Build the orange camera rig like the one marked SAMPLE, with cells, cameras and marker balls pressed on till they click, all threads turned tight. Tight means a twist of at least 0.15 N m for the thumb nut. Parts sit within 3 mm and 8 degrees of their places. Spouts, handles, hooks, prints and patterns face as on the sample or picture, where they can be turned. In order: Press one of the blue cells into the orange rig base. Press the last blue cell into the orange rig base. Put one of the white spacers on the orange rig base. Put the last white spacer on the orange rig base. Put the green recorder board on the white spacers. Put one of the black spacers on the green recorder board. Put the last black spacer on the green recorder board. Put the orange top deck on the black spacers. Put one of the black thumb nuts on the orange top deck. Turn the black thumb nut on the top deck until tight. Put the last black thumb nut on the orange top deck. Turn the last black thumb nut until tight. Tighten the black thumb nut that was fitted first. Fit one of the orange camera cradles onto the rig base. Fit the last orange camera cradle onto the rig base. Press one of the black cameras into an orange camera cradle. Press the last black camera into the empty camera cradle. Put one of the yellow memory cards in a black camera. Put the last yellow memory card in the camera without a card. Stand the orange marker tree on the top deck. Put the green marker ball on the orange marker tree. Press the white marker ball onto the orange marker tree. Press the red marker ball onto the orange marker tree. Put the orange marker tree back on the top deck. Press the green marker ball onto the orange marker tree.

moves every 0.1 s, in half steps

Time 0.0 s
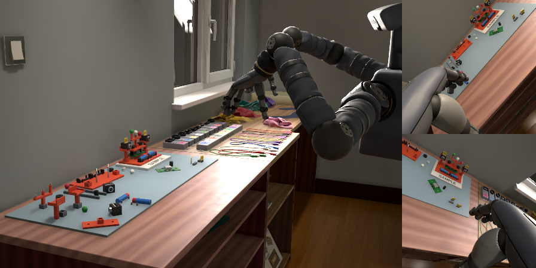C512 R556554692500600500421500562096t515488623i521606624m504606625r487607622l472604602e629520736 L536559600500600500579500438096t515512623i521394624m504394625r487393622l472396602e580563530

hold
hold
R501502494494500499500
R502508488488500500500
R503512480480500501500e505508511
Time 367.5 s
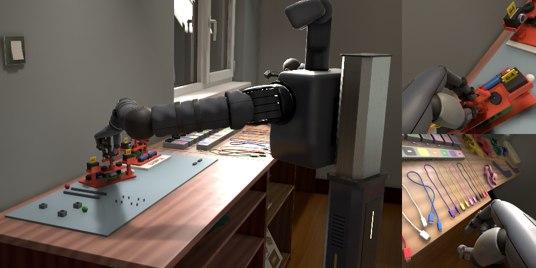C512 R594586798509600502490499600013t515527624i515566626m507544574r490540566l478539560e659564733 L421614675497600501574503433004t516463623i524444625m506445625r490457556l478458551e461564580

L484504480
L486504482
L488504486
hold
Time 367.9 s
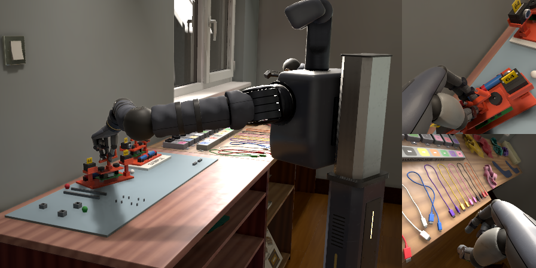C512 R594586798509600502490499600013t515527624i515566626m507544574r490540566l478539560e659564733 L419614672497600501574503433004t516463623i524445625m507444625r490457556l478458551e461564578

hold
hold
hold
L493504491
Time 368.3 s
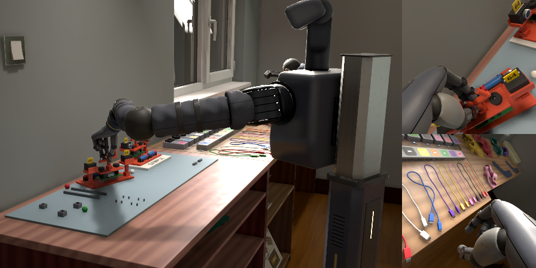C512 R594586798509600502490499600013t515527624i515566626m507544574r490540566l478539560e659564733 L419614672497600501574503433004t516463623i524445625m507444625r490457556l478458551e461564578

L491502489
L490502487
L489502489
L491502491
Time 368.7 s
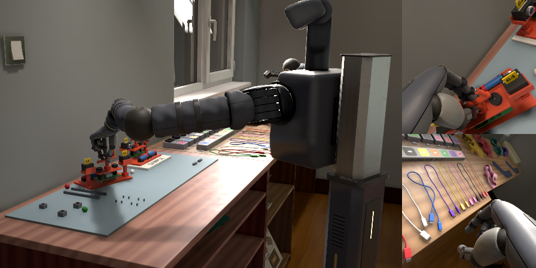C512 R594586798509600502490499600013t515527624i515566626m507544574r490540566l478539560e658564733 L417614671497600501575503433004t515463623i524445625m507444626r490457556l478458551e461564577

hold
hold
L496502498
L500504502t501477491m499513493
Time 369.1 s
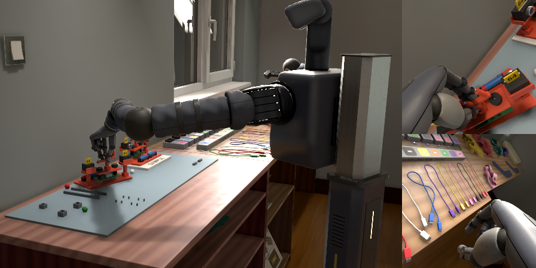C512 R594586798509600502490499600013t515527624i515566626m507544574r490540566l478539560e658564733 L417614671497600501575503433004t515463623i524445625m507444625r490457556l478458551e461564577

L503506504
L503510504
L503514504
L502520502
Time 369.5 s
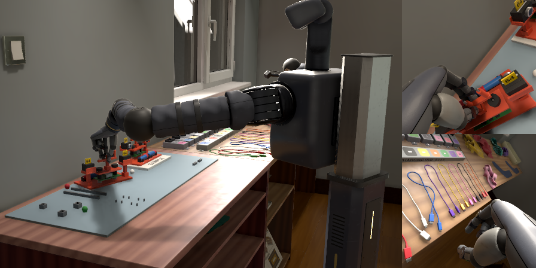C512 R594586797509600502490499599013t515527624i515566626m507544574r490540566l478539560e658564733 L418614672497600501575503434004t514464624i524445625m508445625r490457556l478458551e461565578

L502524500
L500528500
hold
Lt504476490m498511495
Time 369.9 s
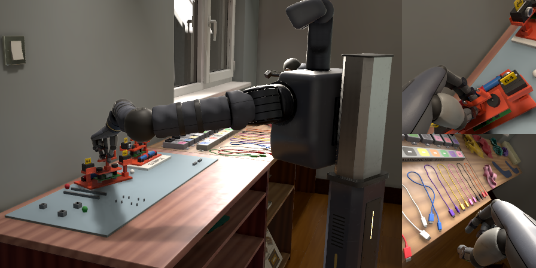C512 R595586797508600502490499599013t515527624i515566626m507544574r490540566l478539560e658564733 L418614672496600502575504434003t514464624i524445625m508445625r490457556l478458551e461565578

hold
hold
hold
hold
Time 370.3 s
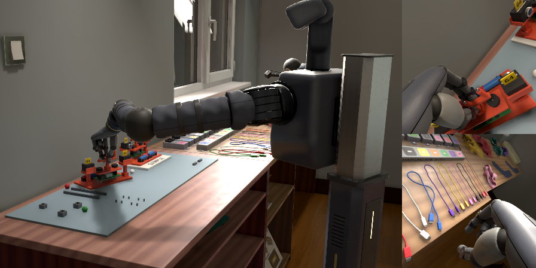C512 R595586797508600502490499600013t515527624i515566626m507544574r490540566l478539560e658564733 L418614672496600501575504434003t514464624i524445625m507445625r490457556l478458551e461565578

hold
hold
hold
hold
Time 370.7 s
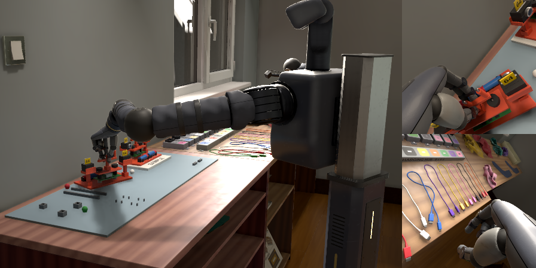C512 R595586797508600502490499600013t515527624i515566626m507544574r490540566l478539560e659564733 L418614672496600501575504434003t514464624i524445625m507445625r490457556l478458551e461565578

hold
hold
hold
hold
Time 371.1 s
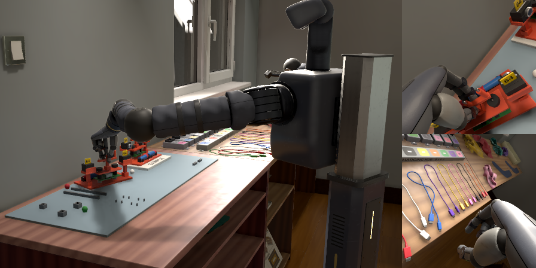C512 R595586797508600502490499600013t515527624i515566626m507544574r490540566l478539560e659564733 L418614672496600501575504434003t514464624i524445625m507445625r490457556l478458551e461565578

hold
hold
hold
hold
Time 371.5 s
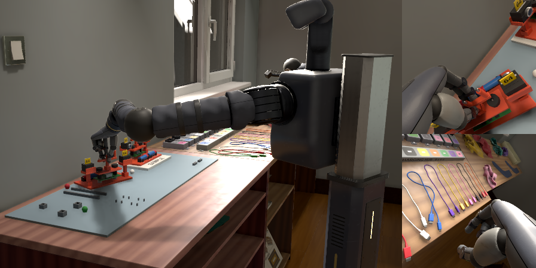C512 R595586797508600502490499600013t515527624i515566626m507544574r490540566l478539560e658564733 L418614672496600501575504434003t514464624i524445625m507445625r490457556l478458551e461565578

hold
hold
hold
hold
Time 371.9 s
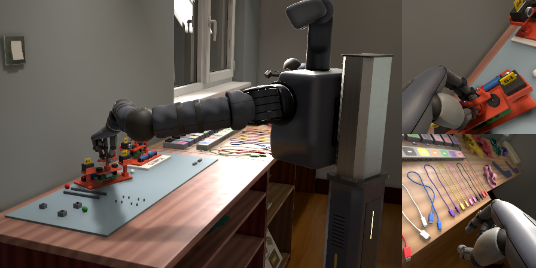C512 R595586797508600502490499600013t515527624i515566626m507544574r490540566l478539560e658564733 L418614672496600501575504434003t514464624i524445625m507445625r490457556l478458551e461565578

hold
hold
hold
hold
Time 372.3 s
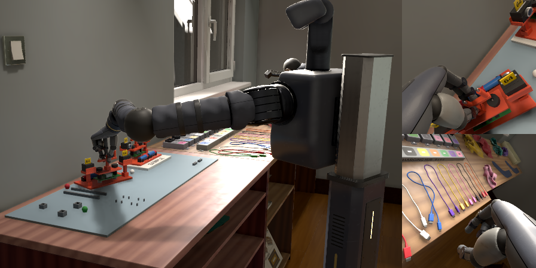C512 R595586797508600502490499600013t515527624i515566626m507544574r490540566l478539560e658564733 L418614672496600501575504434003t514464624i524445625m507445625r490457556l478458551e461565578

hold
hold
hold
L500514500t502484494i498506497m499508496
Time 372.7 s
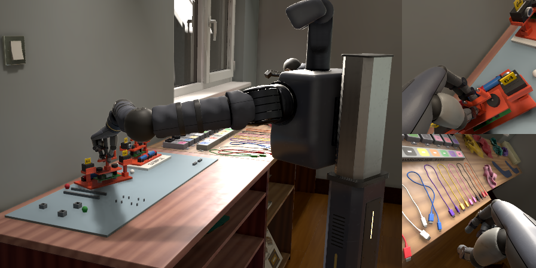C512 R595586797508600502490499600013t515527624i515566626m507544574r490540566l478539560e658564733 L418614672496600501575504434003t514464624i524445625m507445625r490457556l478458551e461565578

L500504500500500500500t500496499i500502499m500502499
L500502500t500501500i500499500m500499500
Lt500502500i500498500m500498500
Lt500503500i500496500m500497500
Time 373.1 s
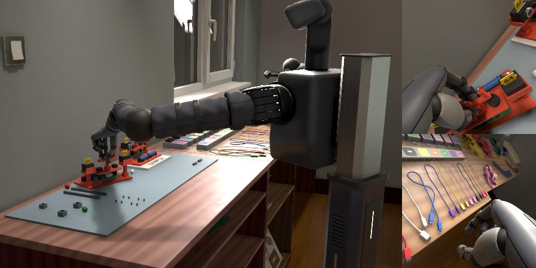C512 R594586798509600502490499600013t515527624i515566626m507544574r490540566l478539560e658564733 L418614672496600501575504434008t514466624i524443625m507443625r490457556l478458551e461565577

L500502500t500505500i500494500m500493500r500501501l500500501
L498490500t501508500i500490500m500489500r500502504l501502503e498488500
L498474500t501506500m499492500l501503504
L500450500r500501506l501502505
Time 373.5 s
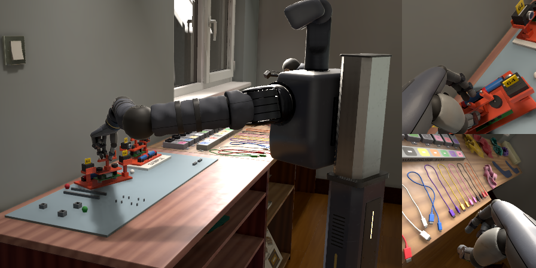C512 R594586798509600502490499600013t515527624i515566626m507544574r490540566l478539560e658564733 L418611672496600501575504434025t515473624i524434625m507433625r490459559l478461554e461563577

L502436498i500498501l500501504
L500438486500494500500i500500501l500500503
L498452467498486502500r500500502
L498482437494472501500r500500502l501500502
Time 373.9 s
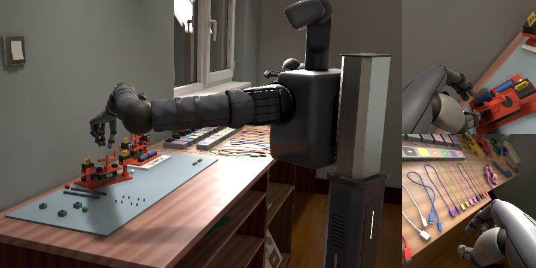C512 R594586798509600502490499600013t515527624i515566626m507544574r490540566l478539560e658564733 L418599667495600500579504439026t515474624i524433626m506433625r490459563l478461558e460559575

L497512411494460503500r500500502
L496538389492452503500r500500502
L494548378490446501500
L494554376490444501500r500501501
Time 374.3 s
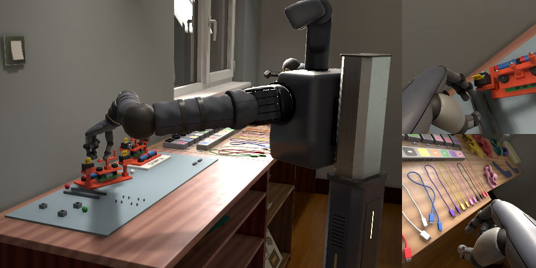C512 R594586798509600502490499600013t515527624i515566626m507544574r490540566l478539560e658564733 L417607643495600492596502472026t515474624i524433626m506433625r490459566l479461560e463559562

L494554376490444501500e517498448
L494554376488444498500e516496454
L494552376488444496500e515498460
L495554382490448497500e515502466
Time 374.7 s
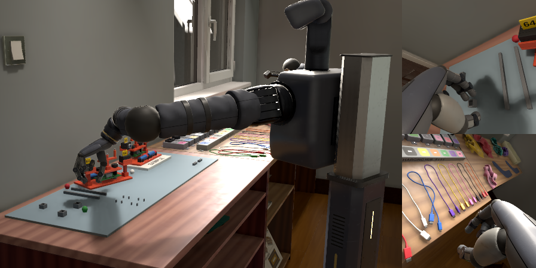C512 R594586798509600502490499600013t515527624i515566626m507544574r490540566l478539560e659564733 L416618616501599484599501512026t515474624i524433626m506433625r490460566l479461560e466559552

L494552392490452497500
L495548415492462497500
L498538441494474497500
L498522469
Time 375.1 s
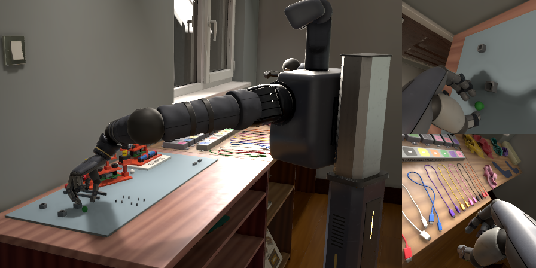C512 R594586798509600502490499600013t515527624i515566626m507544574r490540566l478539560e658564733 L415627600507598481593500536026t515474624i524433626m506433625r490460566l479461560e469560547

L499508492498496500500
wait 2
L500498500
hold
L500502500
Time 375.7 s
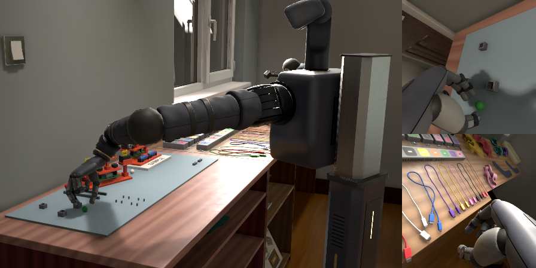C512 R594586798509600502490499600013t515527624i515566626m507544574r490540566l478539560e658564733 L415628599507598480593500537026t515474624i524433626m506433625r490460566l479461560e469560547

L500506500
L500510500
L500514500
L500518500
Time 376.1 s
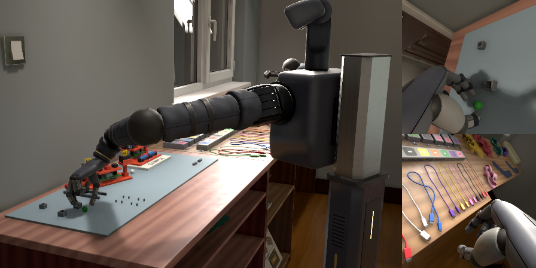C512 R594586798509600502490499600013t515527624i515566626m507544574r490540566l478539560e658564733 L415630599507598480593500537026t515474624i524433626m506433625r490460566l479461560e468560547

L500520498
L500516498
hold
hold
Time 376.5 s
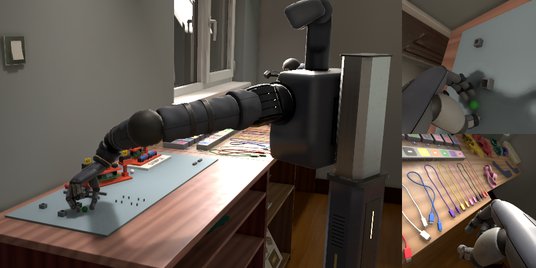C512 R594586798509600502490499600013t515527624i515566626m507544574r490540566l478539560e658564733 L415633599507598480593501537026t515474624i524433625m506433625r490460566l479461560e468561548

Lt500497500i500504500m500503500
Lt500496500i500505500m500504500
Li500506500m500504501
Lt500497500i500507499m500504500
Lt500497500i500508499m500505500
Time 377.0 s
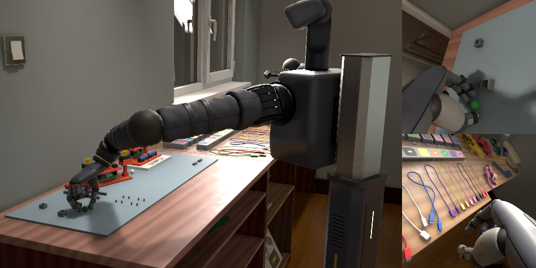C512 R594586798509600502490499600013t515527624i515566626m507544574r490540566l478539560e658564733 L415632599507598480593501537019t515470624i524436626m506437626r490460566l479461560e468561548

L502502502500500498500i500507500m500506500
Lt500497501i500506500m500505500
Lt500497500i500507499m500505500
Lt500501500i500509499m500501500
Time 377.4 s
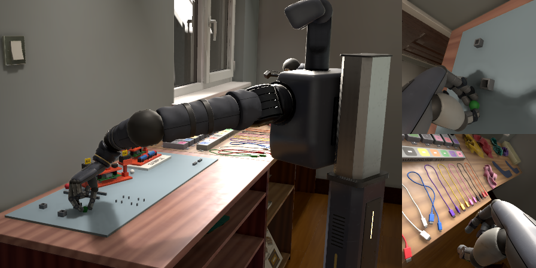C512 R594586798509600502490499600013t515527624i515566626m507544574r490540566l478539560e658564733 L415632599508598480593500537011t515468625i524442626m506443626r490460566l479461560e468561548

Lt500495498i499504498m500502498
Lt501490497i498505498m500504498r500500497l500499498
Lt502486496m500505498l501500497
Li498506498r500500497l501500497
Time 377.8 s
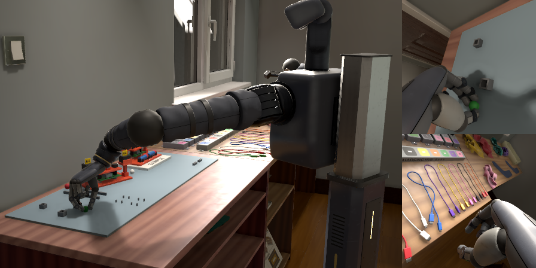C512 R594586798509600502490499600013t515527624i515566626m507544574r490540566l478539560e659564733 L415632600508598480593500537009t515468624i524444626m506444625r490460564l479461558e468561548

L500502498r500500497l501500497
Lr500500497
Lr500500497l500500498
Lr500499497l500500498
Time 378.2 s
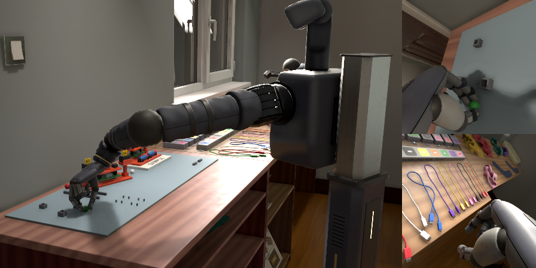C512 R594586798509600502490499600013t515527624i515566626m507544574r490540566l478539560e659564733 L415632600508598481593500537009t515468624i524443626m507444625r490460561l479461555e468561548

L500500500
L501490504r500499497l500499498
L500476512500502500500t502490498i499506498
L504458535500508500500t502492498i499505498m499504498r500499498
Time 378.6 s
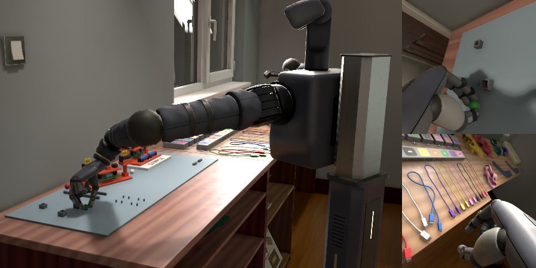C512 R594586798509600502490499600013t515527624i515566626m507544574r490540566l478539560e658564733 L415630601508598480593500537009t515467624i524443626m507444625r490459557l479460552e468561548

L507444557500514500500l500499499
L509434586500518500500r500498499
L513430605500522498500l500499499e476494559
L513430615500526498500
